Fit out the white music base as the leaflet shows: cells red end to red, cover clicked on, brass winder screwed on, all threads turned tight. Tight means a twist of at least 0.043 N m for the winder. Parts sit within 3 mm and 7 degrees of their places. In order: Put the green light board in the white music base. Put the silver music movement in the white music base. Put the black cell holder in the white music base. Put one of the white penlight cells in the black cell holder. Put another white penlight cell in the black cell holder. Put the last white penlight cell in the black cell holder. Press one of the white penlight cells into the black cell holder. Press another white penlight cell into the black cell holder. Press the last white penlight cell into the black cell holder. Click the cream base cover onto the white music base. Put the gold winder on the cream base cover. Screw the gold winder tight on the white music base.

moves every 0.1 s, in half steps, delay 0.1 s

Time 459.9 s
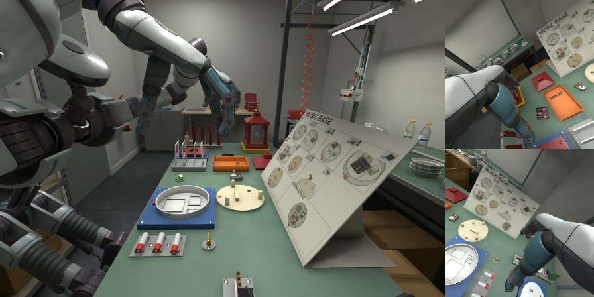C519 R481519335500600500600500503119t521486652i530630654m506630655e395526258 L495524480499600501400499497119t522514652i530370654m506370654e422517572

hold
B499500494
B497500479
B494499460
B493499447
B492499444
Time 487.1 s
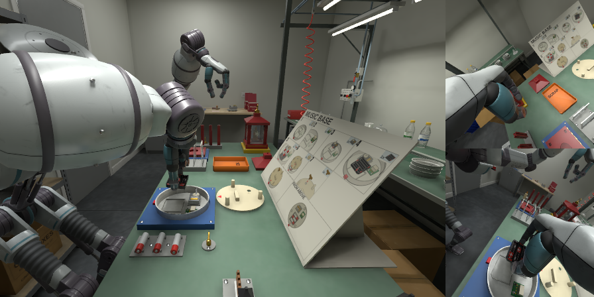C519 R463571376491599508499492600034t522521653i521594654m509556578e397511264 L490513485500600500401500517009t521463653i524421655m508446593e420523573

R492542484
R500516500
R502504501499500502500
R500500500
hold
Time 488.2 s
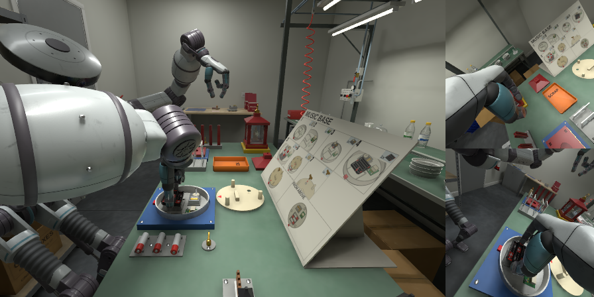C519 R462577374489599506497493600034t522521653i521594654m509556578e397514263 L490513485500600500401500517009t521463653i524421655m508446593e420523573

R498516499
R500514500
hold
R503504500498500499500
R502502497
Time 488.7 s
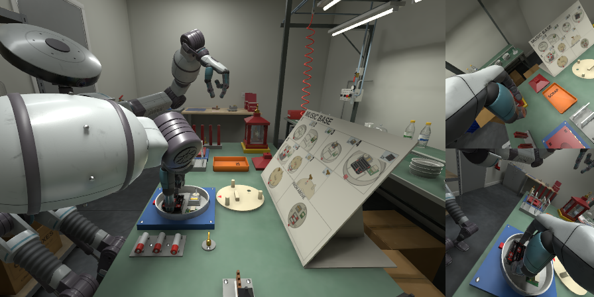C519 R462580374489599506497494600034t522521653i521594654m509556578e397515263 L491513485500600500401500517009t521463653i524421655m508446593e420523573

R504500495
R504500495
hold
R500502500498500496500
R499504502495500494500
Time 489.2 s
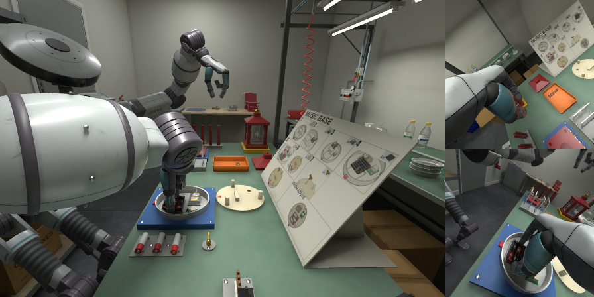C519 R463581373490599505497495600034t522521653i521594654m509556578e397515263 L491513485500600500401500517009t521463653i524421655m508446593e420523573

R496504502494500491500
R495504504494500488500
R496504502494500491500
R499502502496500495500
R502500501
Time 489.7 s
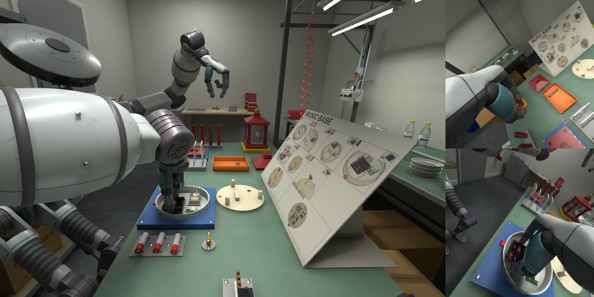C519 R462582374498600500497499600034t522521653i521594654m509556578e396513263 L490513485500600500401500517009t521463653i524421655m508446593e420523573

hold
hold
hold
R500500500500498500500t501509499i501491499
R500500500500496500500t500499500i500499500
Ri500501500
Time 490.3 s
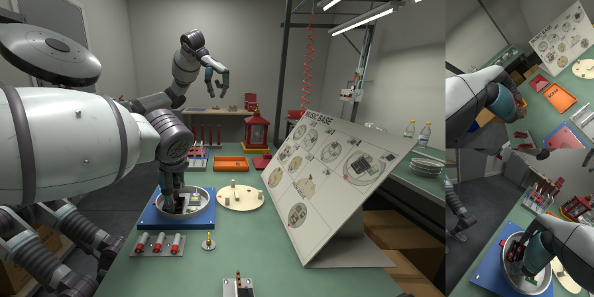C519 R463582374498600500496500600034t522520653i521594654m509556578e396513263 L490513485500600500401500517009t521463653i524421655m508446593e420523573

hold
Rt500500499i500501500
Rt500499500i500501500
Rt500496500i500504500
hold
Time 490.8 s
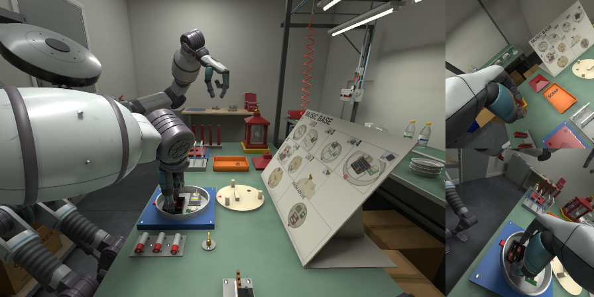C519 R463581374498600500495499600038t522518653i521596654m509556578e396513263 L490513485500600500401500517009t521463653i524421655m508446593e420523573

R500492500t500498500i500502500m500499504
R498480499t500502500i500499500m500498515
R499452484t500506500i501495500m500499513
R499428464t499502500i500499500m500500509e471500485
R500426424498500499500t500501500e448510473
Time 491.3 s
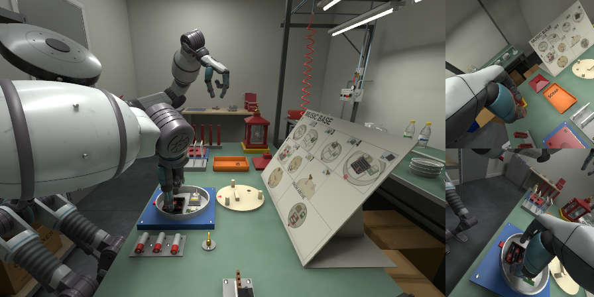C519 R463575372498600500495500600036t522519653i522597654m509554591e393512261 L491513485500600500401500517009t521463653i524421655m508446593e420523573

R499450386498500499500t500499500
R500490364501502498500
R500528367
R501542400e451534478
R502534441497500500500e473514489
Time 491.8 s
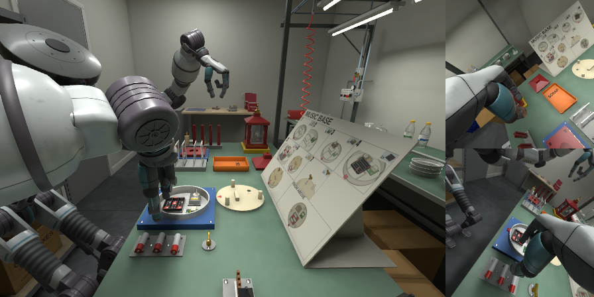C519 R463570342500600501496499600037t522518653i521598654m509554592e375521253 L490513485500600500401500517009t521463653i524421655m508446593e420523573

R501518478
R499508494
hold
hold
hold
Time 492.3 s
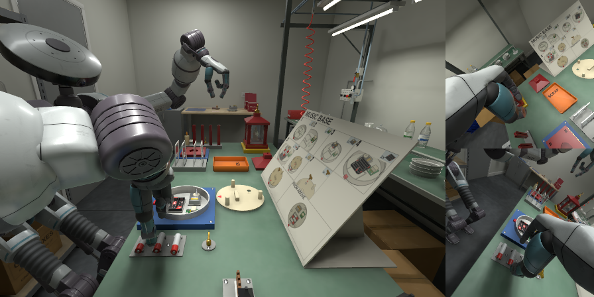C519 R463573338500600500496500600037t522518653i521598654m509554592e374522252 L490513485500600500401500517009t521463653i524421655m508446593e419523573

hold
R502504501
R502510501500502500500
R502522501
R500532500500502500500t500502500i500499500
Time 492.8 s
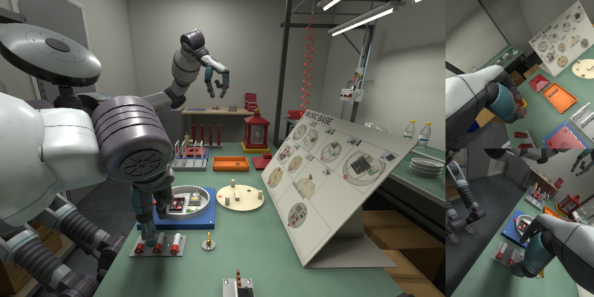C519 R463574338500600500497500600037t522518653i521598654m509554592e374522252 L491513485500600500401500517009t521463653i524421655m508446593e419523573

R500538500t500505500i500495500
R502536501
R502526501t500504500i500495500
R500514500t500504500i501496500
R500506500i501496500
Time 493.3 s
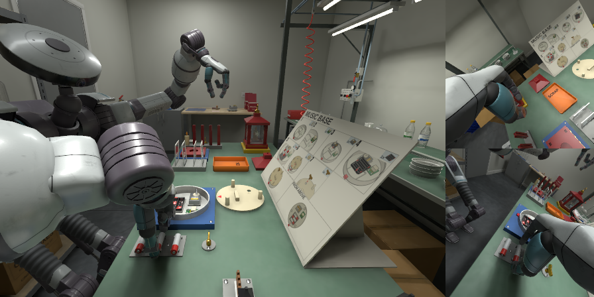C519 R463583338500600500497500600030t521523653i522593654m509554592e374525252 L491513485500600500401500517009t521463653i524421655m508446593e419523573

Rt500499500i500500501
Rt500503500i500497500
Rt501508499i501492499m500500496
R500498500t501512498i501489498
R499490502m500500496
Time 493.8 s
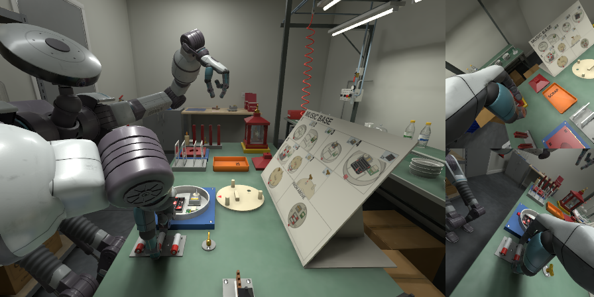C519 R463583338500600500497500600027t521525653i522591655m509554590e374525252 L491513485500600500401500517009t521463653i524421655m508446593e419523573

R497476510t501512498i502488498m500500496
R495446544497500500500i502488498m500500496e522468511
R491422581493500500500m500500496e540450520
R484424621490500500500m500500496e564450531
R479452640490500500500e581462539
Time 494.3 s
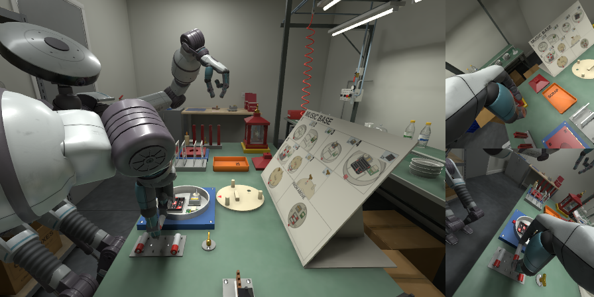C519 R462571349500600497497503600026t521526653i522590655m509554584e382517255 L490513485500600500401500517009t521463653i524421655m508446593e419523573

R484500626493500500500m500500496
R489540594494500501500
R492550550
R497536518m500501498
R499520502
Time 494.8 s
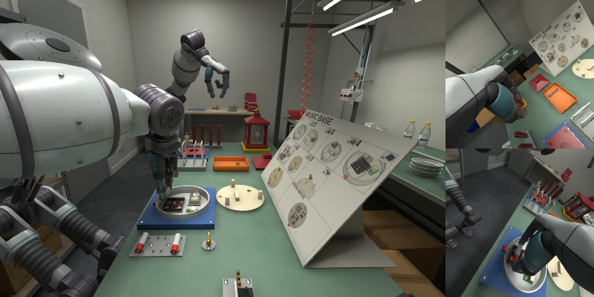C519 R458574373500600490497510599026t521526653i522590655m509554580e396514262 L491513485500600500401500517009t521463653i524421655m508446593e420523573

hold
hold
hold
R501502498
R501504498
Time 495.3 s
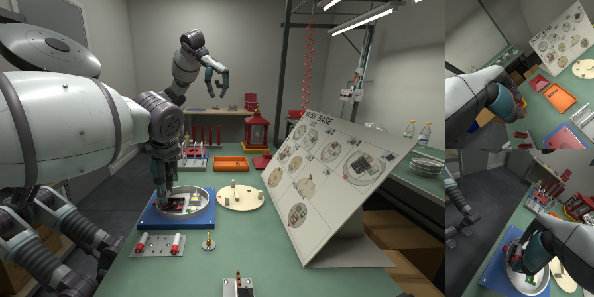C519 R458575373500600491497509600027t521526653i522590655m509555578e396514262 L491513485500600500401500517009t521463653i524421655m508446593e419523573

R501510498
R502514501
R502516501500498500500
R500514500
R500508500
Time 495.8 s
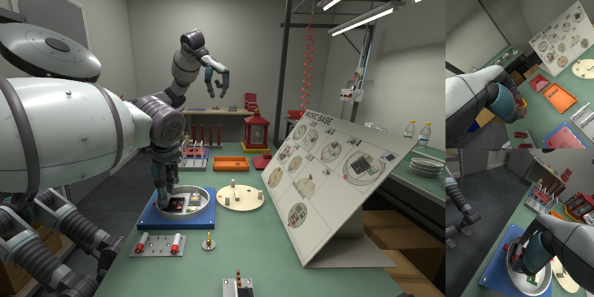C519 R459579373500600491497509600027t521526653i522590655m509555578e396516262 L491513485500600500401500517009t521463653i524421655m508446593e419523573

R500504500
R500504503
R499504504
R500504503500500500500
R500504500501500498500
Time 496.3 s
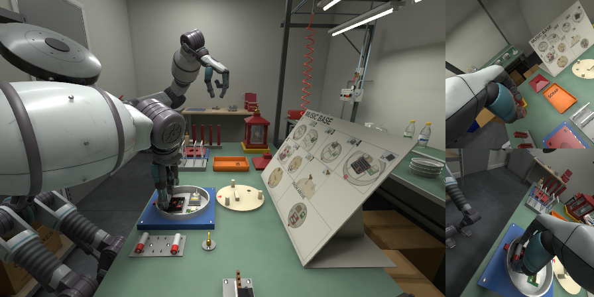C519 R458579374500600492497508600027t521525653i522589654m509555578e397516262 L490513485500600500401500517009t521463653i524421655m508446593e419523573

R500504500503500500500
R498506499504500501500
R501504498504500501500
R501502498
hold
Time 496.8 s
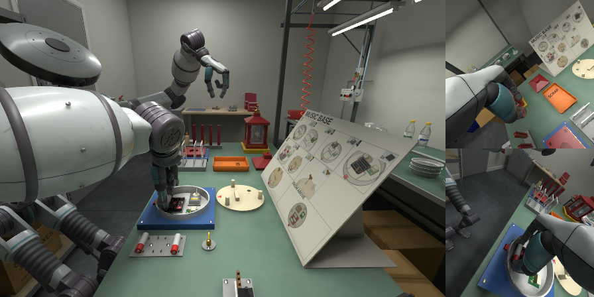C519 R459580374500600495497505600027t521525653i522589654m509555578e395518261 L491513485500600500401500517009t521463653i524421655m508446593e419523573

hold
R500502500500498500500t501509499i501492499
Rt500503500i500497500
R500500500500498500500t500499500i500501500
hold
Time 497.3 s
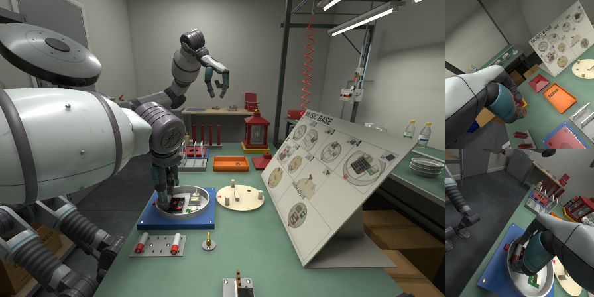C519 R458580374500600495495505600028t521524653i522590655m509555578e396518261 L490513485500600500401500517009t521463653i524421655m508446593e419523573

R500502500t500499500i500501500
Ri500501500
Rt500497500i500503500
Rt500496500i500504500
Rt500497500i500504500
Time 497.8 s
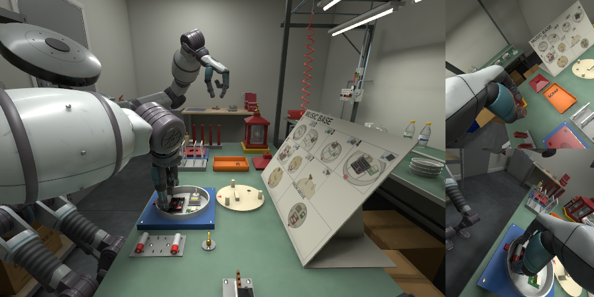C519 R458580374500600495495505600033t521521653i522594655m509555578e396518261 L490513485500600500401500517009t521463653i524421655m508446593e419523573

R500498500i500502500m500500501
R500490500m500499507
R500478497t500499500i499501500m500499508
R498454486t500498500i499502500m500499509e486478499
R494432465m500500507
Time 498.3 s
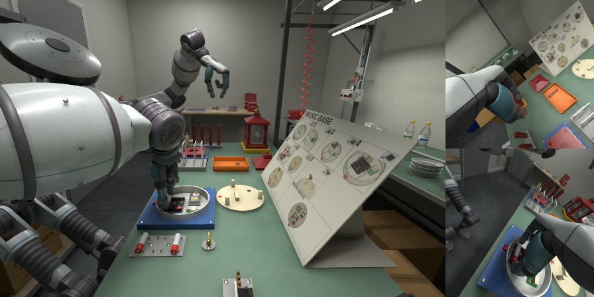C519 R458575373500600495495505600036t521519653i521596655m509554586e394516261 L491513485500600500401500517009t521463653i524421655m508446593e419523573

R488434423503502500500t500499500m500500506
R483456384504502501500
R480498361506502502500e392542453
R481534363506502502500e401550462
R487544398e425542473
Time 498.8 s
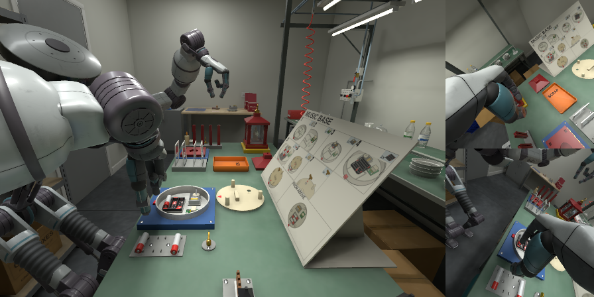C519 R454568345501600500497500600037t521518653i521597655m509554592e371523251 L490513485500600500401500517009t521463653i524421655m508446593e420523573

R493534440e458528486
R497520478499500502500e484510495
R499508494
hold
hold
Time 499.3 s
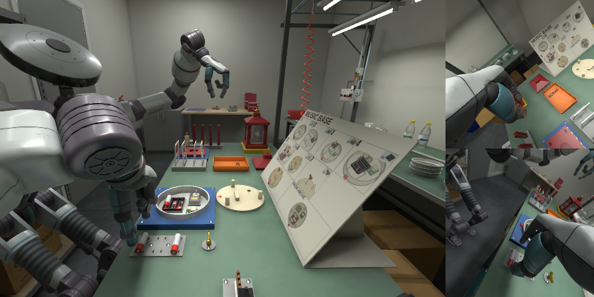C519 R454573337500600500497500600037t521518653i521597655m509554592e366526250 L491513485500600500401500517009t521463653i524421655m508446593e420523573

R500504500
R500510500
R502522501
R503532500t500502500i500498500
R503538500t500506500i500495500
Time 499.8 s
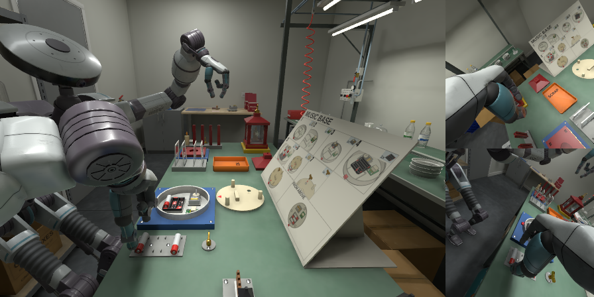C519 R454577337500600500497500600037t521518653i521597655m509554592e366527249 L490513485500600500401500517009t521463653i524421655m508446593e420523573

R500538500
R499528502i500495500
R500514500t500504500i500495500
Rt500504500i501495500
R500502500t500501500i500498500
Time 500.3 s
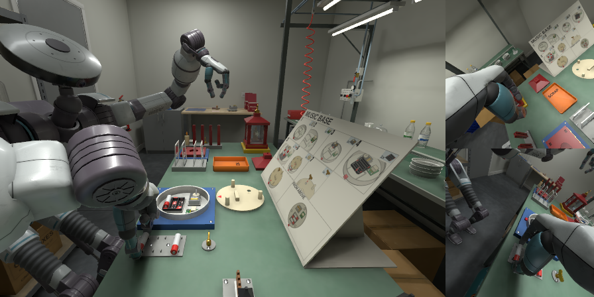C519 R454583337500600500497500600028t521524654i522591655m509554592e366529249 L490513485500600500401500517009t521463653i524421655m508446593e420523573

Rt501505499i501494499m500500498
Rt501510498i501490498m500499496
Rt501511498i501489498
R500494500t501512498i502488498m500500496
R501484506m500500496
R509460524498500499500m500500496
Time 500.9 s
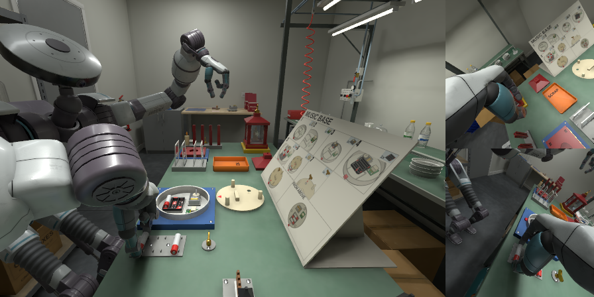C519 R454581338500600500497500600026t521525653i522590655m509554587e366529249 L491513485500600500401500517009t521463653i524421655m508446593e420523573

R520438550496500499500m500500496e546460515
R533424585493500500500e581444529
R541430611493498500500m500500496e603434543
R545462622493498500500
R546498615493498500500
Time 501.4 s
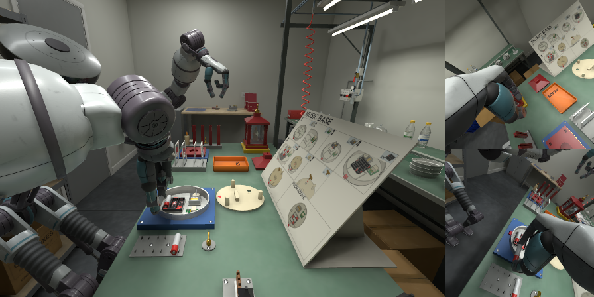C519 R462566360500600494496506600026t521525653i522590655m509554581e388515258 L490513485500600500401500517009t521463653i524421655m508446593e420523573

R533532588496500499500m500501498
R522552557498500499500
R509546527498500499500
R502528507m500501499
R498512499501500498500
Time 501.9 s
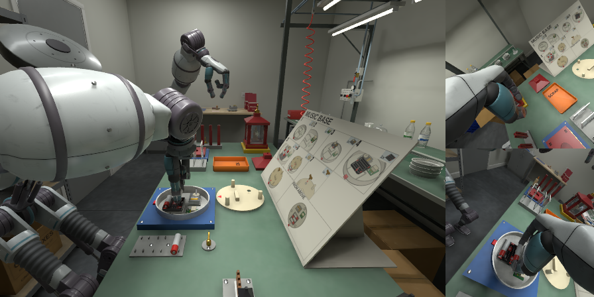C519 R467575373500600490496510599026t521525653i522590655m509555579e402514266 L491513485500600500401500517009t521463653i524421655m508446593e420523573

R498506499
hold
hold
hold
R502504501e500496500
R502508501e502498501
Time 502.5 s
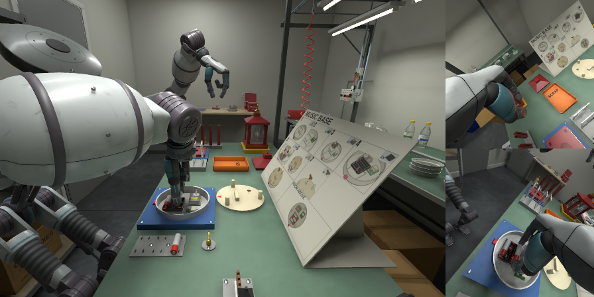C519 R467576373501600491496509600027t521525653i522590655m509555578e401515265 L491513485500600500401500517009t521463653i524421655m508446593e420523573

R502512501500502500500e502500501
R500516500e502502501
R500514500
R500508500
R502504501
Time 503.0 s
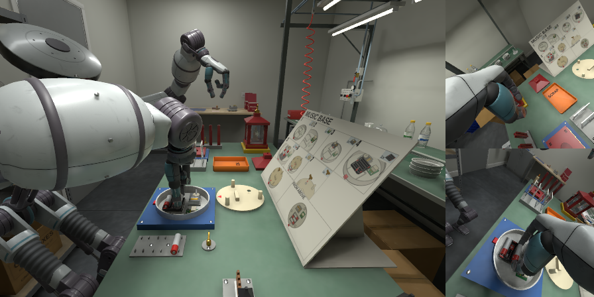C519 R467579374500600491497509600027t521525653i522589654m509555578e402515265 L491513485500600500401500517009t521463653i524421655m508446593e419523573

Rt502512498i501489498
R500504503
R500504503
R500502503503500500500
R500502500504500501500
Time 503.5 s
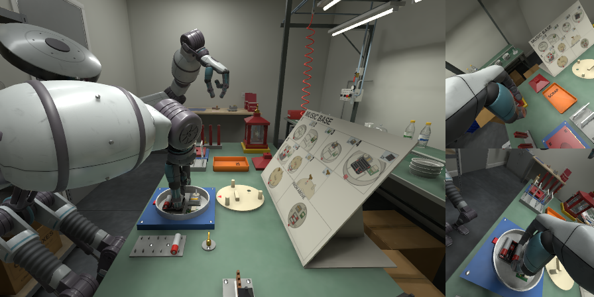C519 R467579374500600492497508600027t522525653i522589654m509555578e402515265 L490513485500600500401500517009t521463653i524421655m508446593e419523573

R501502498506500499500
R501502498
hold
hold
R500500500499498502500t501509499i501492499
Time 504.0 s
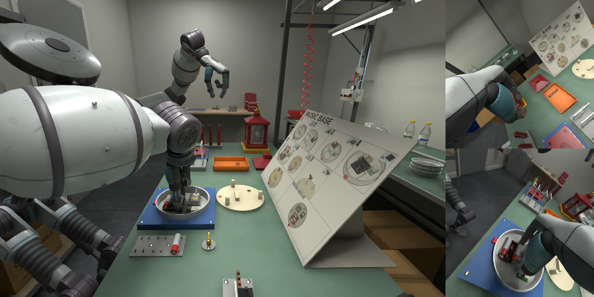C519 R468580374501600495497505600027t522525653i522589654m509555578e401517264 L490513485500600500401500517009t521463653i524421655m508446593e419523573

R500500500500496503500t500503500i500497500
Rt500499500i500501500
R500502500500498500500
Rt500499500i500501500
hold
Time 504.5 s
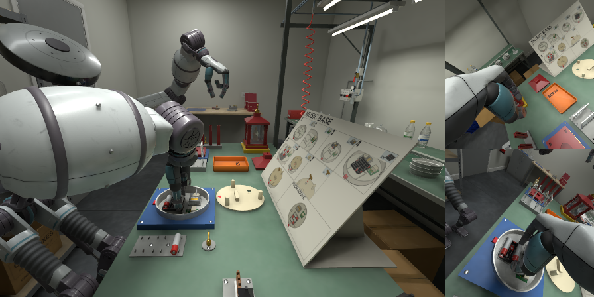C519 R468580374500600495494505600030t522523653i522591655m509555578e402517265 L490513485500600500401500517009t521463653i524421655m508446593e419523573

Rt500497500i500503500
Rt500496500i500504500
R500498500
R500488500t500499500m500499504
R500474497m500499508
R501450483t500499500i500502500m500498509
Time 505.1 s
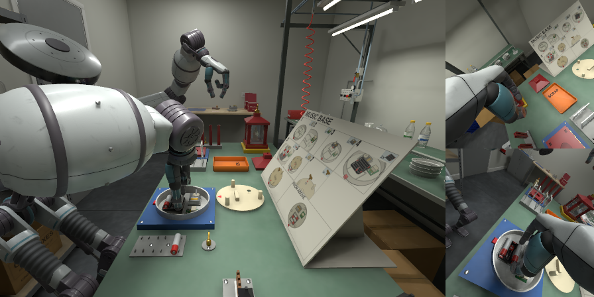C519 R468577374500600495494505600034t522520653i522595655m509554582e401516265 L491513485500600500401500517009t521463653i524421655m508446593e419523573

R503430460503502500500m500499509
R510436417i500502500m500500506
R516462377504500501500m500501504e432512464
R519504356506500502500
R519536363506502502500m500501502
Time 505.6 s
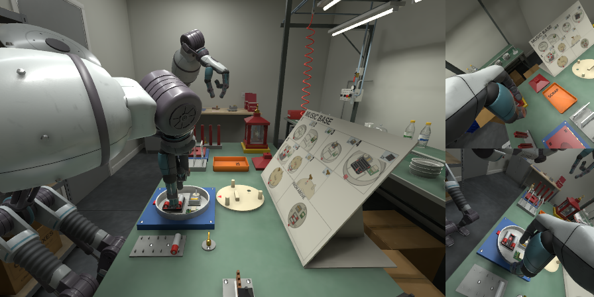C519 R471566351501600498495502600036t522519653i522597655m509554592e388518258 L490513485500600500401500517009t521463653i524421655m508446593e419523573

R514546402
R508534443500500500500
R504516478
hold
hold
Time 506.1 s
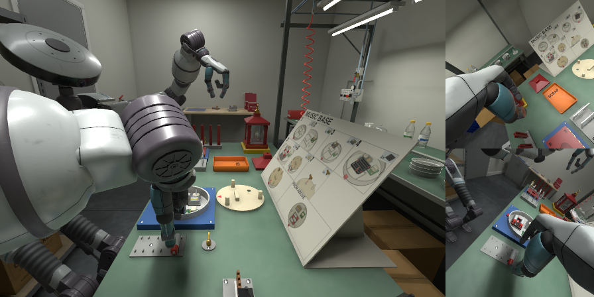C519 R473573337500600500496500600037t522519653i522597655m509555593e382524254 L490513485500600500401500517009t521463653i524421655m508446593e420523573

R500502500
hold
hold
R500504500
R500508500
R500522500
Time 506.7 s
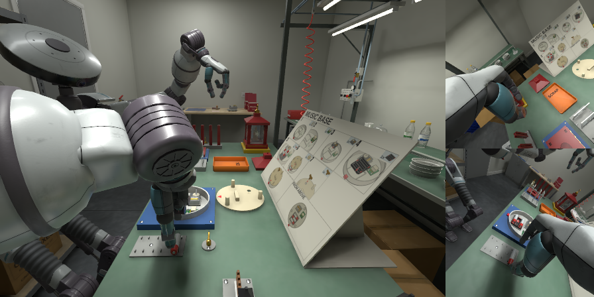C519 R473574337500600500496500600037t522519653i522597655m509555593e382524254 L490513485500600500401500517009t521463653i524421655m508446593e420523573

R502532501t499502500i499499500
R502540501t500505500i500495500e498504499
R500538500t500505500e498504499
R500526500t500505500i501495500
R500514500t500504500i501495500
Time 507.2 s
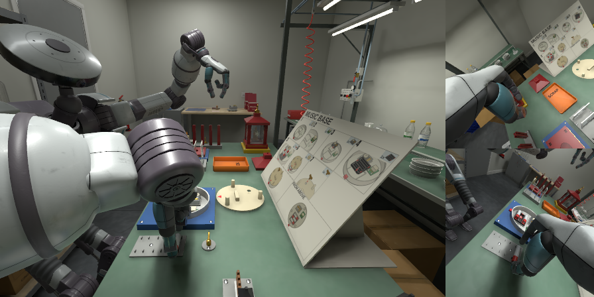C519 R473582337500600500496500600030t522523653i522593655m509555593e382526254 L491513485500600500401500517009t521463653i524421655m508446593e420523573

R500506500t499504500i500495500
Rt500501500i500499500
Rt500506499i500495499m500500498
Rt501510498i501490498m500499496
R500500500t501512498i501489498
R500492500t501512498i501488498m500500496
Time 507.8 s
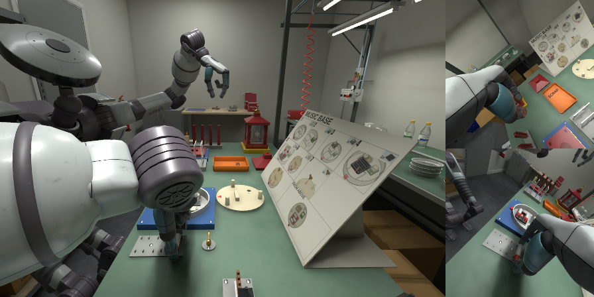C519 R473583337500600500496500600027t521525653i522590654m509554590e382526254 L490513485500600500401500517009t521463653i524421655m508446593e420523573

R499480502500496500500m500500496
R497452510500478500500m500500496
R495428519500456500500t501512498m500500496
R494420528502432501500
R491432536502414501500m500500496e586466545
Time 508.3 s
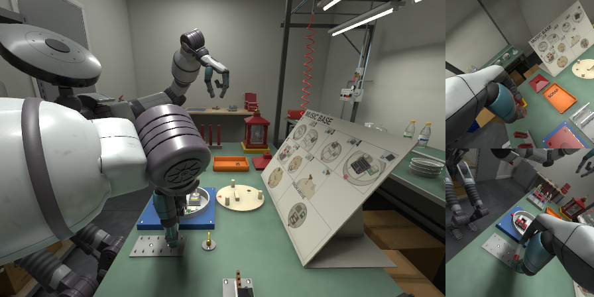C519 R472572339501600500475500597026t521526653i522590654m509554584e390522258 L490513485500600500401500517009t521463653i524421655m508446593e420523573

R491458541503404500500e593470553
R491478541501402498500m500500496
R491494541500402500500
R493498540500402500500
R491502541501402498500m500502499e571466562
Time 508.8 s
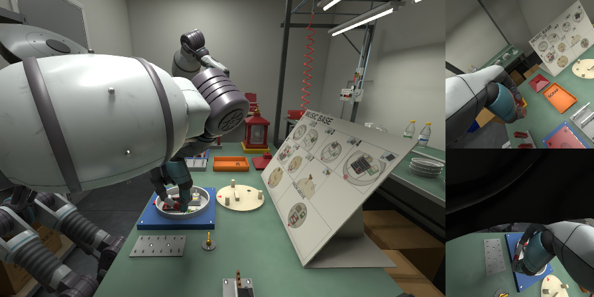C519 R469564349501600503411499545026t521526653i522590654m509554579e412518272 L491513485500600500401500517009t521463653i524421655m508446593e420523573

R489500542500402497500e554430564
R487496543501402496500e542410567
R489498542501402496500e535416567
R490500540501402496500e528432559
R490500540499402494500e520450546
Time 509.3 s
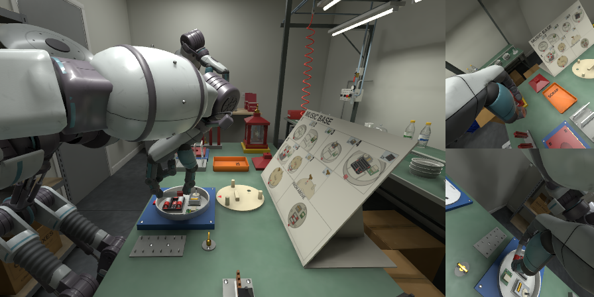C519 R467564360500600506408502460027t521526653i522590654m509556579e423500287 L490513485500600500401500517009t521463653i524421655m508446593e420523573

R488500539500404493500e513462535
R488500539500404493500e503454530
R488506539503406492500e493452522
R489516537502410494500e496476512
R493536530502428494500e502508497
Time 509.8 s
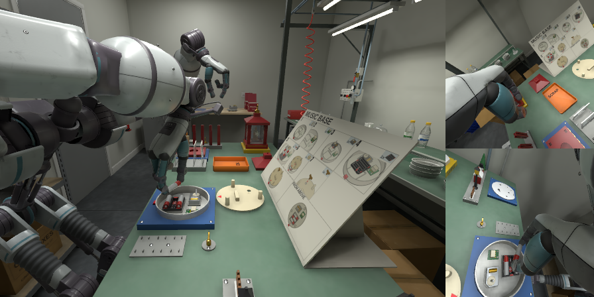C519 R464565370499600508472507404027t521526653i522590654m509556579e424491294 L490513485500600500401500517009t521463653i524421655m508446593e420523573

R495554519502448494500e508524493
R498550509502472497500
R499532504
R500512500
hold
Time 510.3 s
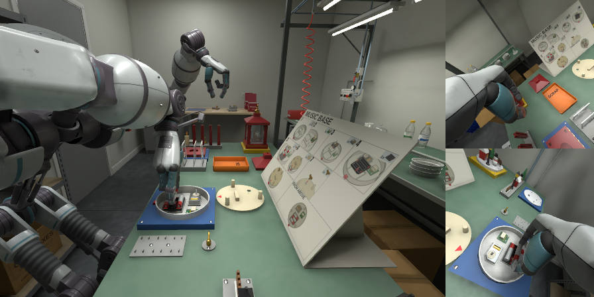C519 R463575374499600508504509400027t521526653i522590654m509556579e426495293 L491513485500600500401500517009t521463653i524421655m508446593e420523573

R500500500
hold
R500502500
hold
R498504499
